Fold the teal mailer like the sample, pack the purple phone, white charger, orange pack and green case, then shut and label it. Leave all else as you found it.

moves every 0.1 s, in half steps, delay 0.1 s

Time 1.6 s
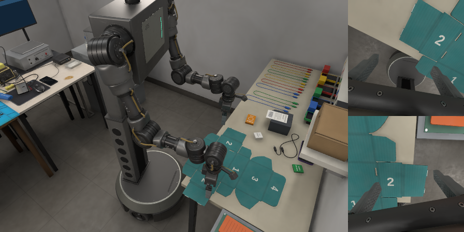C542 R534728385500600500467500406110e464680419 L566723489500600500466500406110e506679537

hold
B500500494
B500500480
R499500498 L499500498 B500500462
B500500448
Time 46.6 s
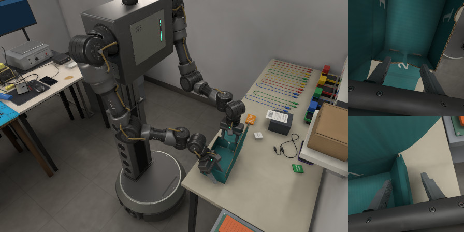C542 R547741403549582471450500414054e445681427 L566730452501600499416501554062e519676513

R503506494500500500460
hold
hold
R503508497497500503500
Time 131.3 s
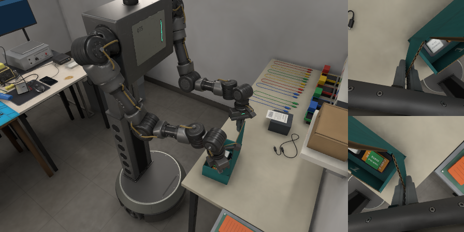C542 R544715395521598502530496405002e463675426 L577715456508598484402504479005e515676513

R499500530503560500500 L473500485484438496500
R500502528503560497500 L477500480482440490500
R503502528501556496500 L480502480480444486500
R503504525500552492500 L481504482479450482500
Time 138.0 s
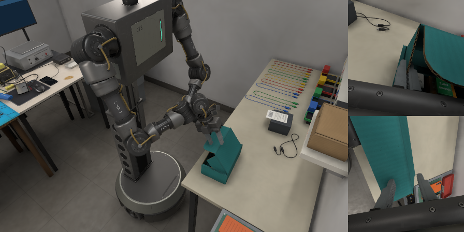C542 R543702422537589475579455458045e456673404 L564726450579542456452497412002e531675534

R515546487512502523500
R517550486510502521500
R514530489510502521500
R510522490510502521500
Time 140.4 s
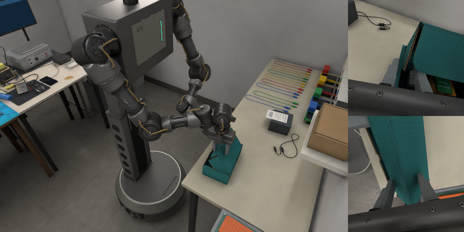C542 R548712419506599491587491452047e469672423 L563725451579544457453497412030e531675534

R494510506494500492500 L458470548497512509500e482512586
R493516507491500483500 L470468568497520509500e491502620
R490522507487500479500 L494468584501520501500e494492632
R489524509486500475500 L523476587514518491500e505480617
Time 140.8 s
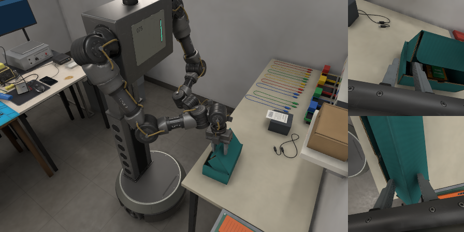C542 R547714420514598486586481453046e465674422 L555718462572547449445494417030e527677550

R487526507484500473500 L562490574532518478500
R489526506484498473500 L588502559544520470500
R490528504486498475500 L604508554551520466500
R493526504487498476500 L604508554552520464500
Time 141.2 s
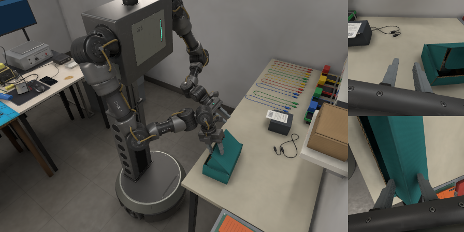C542 R545719422534591475580458457046e455676413 L569716478573547450435524428030e534671569

R494524503488500477500e491490458 L602506556552520464500e560454525
R496520501491500483500 L602506556553520466500e558452521
L604506554552520467500e551454522
L601506551551522468500e544454521
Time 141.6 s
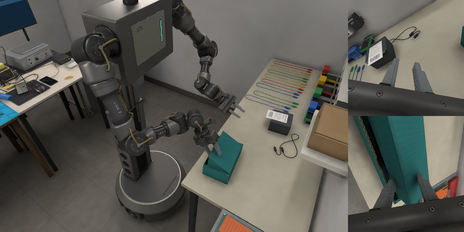C542 R543723423547583469573444461046e452675403 L592718490578545457438566456030e546661575

L601506551551524468500e543452519
R500502497500500500500 L598506551551526471500
L591506547548524474500
L580504539541522478500
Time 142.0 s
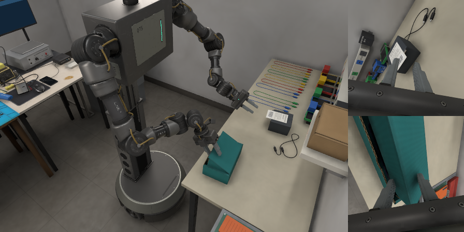C542 R543723423547583469573444461046e452674403 L614719501581542459452588496030e555652579

L558502529530516484500
L537502519520510491500
L514502508
L504498501
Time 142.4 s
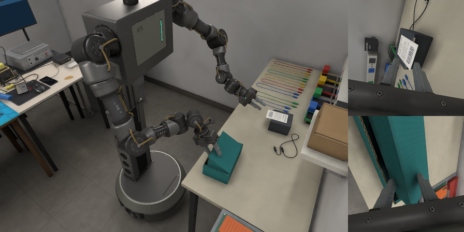C542 R543723423547583469573444461046e452674403 L625720507581542459462591519030e560647580

L499498499500500500500
hold
hold
R493508504504500507533
R483514509507502513500
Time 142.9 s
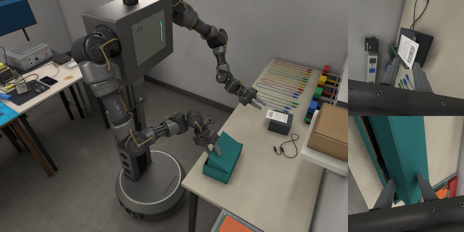C542 R543723423547583469573444461046e452674403 L625720507581542459462591519030e560646580

R479520510504500510500
R483522509501500504500
R487524507
R489526506
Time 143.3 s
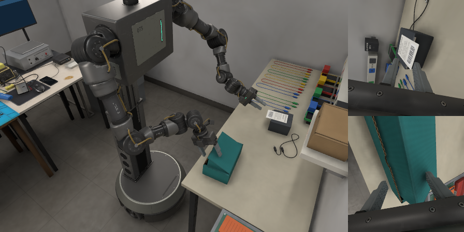C542 R540726424542586471576450459080e449676406 L625720507581542459462591519030e560646580

R493524504
R494524503
R496522501
R497520500
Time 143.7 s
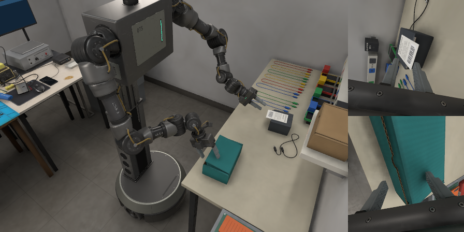C542 R539731425542586471576450459080e448677408 L625720507581542459462591519030e560646580

R499514501
R499510501
hold
hold
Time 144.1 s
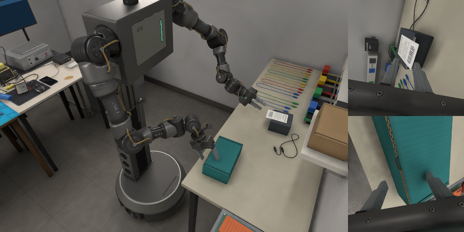C542 R538734425542586471576450459080e447678409 L625720507581542459462591519030e560646580

hold
R500478500501500501460 L514518494
R499452496500500500460 L527536490500502500500
R498434470499500496460 L531536486
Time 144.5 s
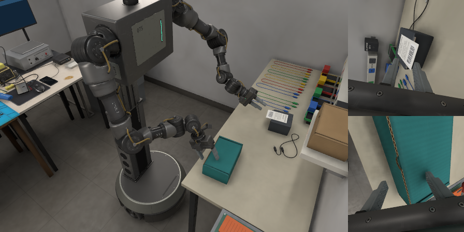C542 R538733426541586471576450459079e447678409 L626721506581542459462591519030e560647579

R497434443497498489460 L530528484
R491444421496498482460 L527520484
R488454410494500480460 L522514486
R491468421496500482466 L513506493
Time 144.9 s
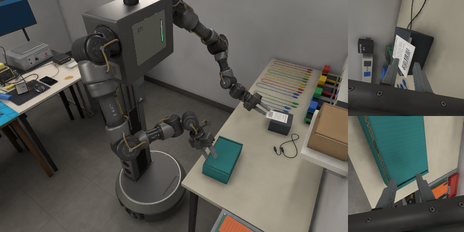C542 R537719415548582470572443461033e443674397 L633728503580542458462591519030e559651571

R495478445498498487500 L504502499
R498490473
R500496492499500499500
hold
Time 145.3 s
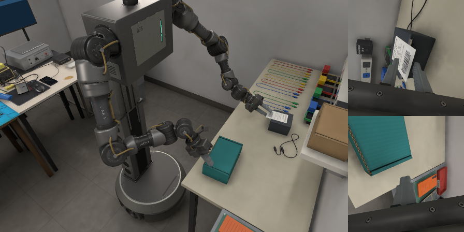C542 R536714402556577469567436462000e434674392 L635729502580542458462591519030e559652568

hold
L499500499
hold
L500500500500500500470
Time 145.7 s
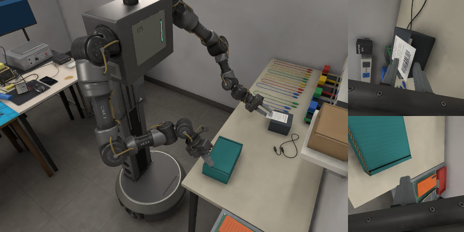C542 R536714402556577469567436462000e434674392 L635729502580542458462591519030e559652568

hold
L500500500
hold
hold
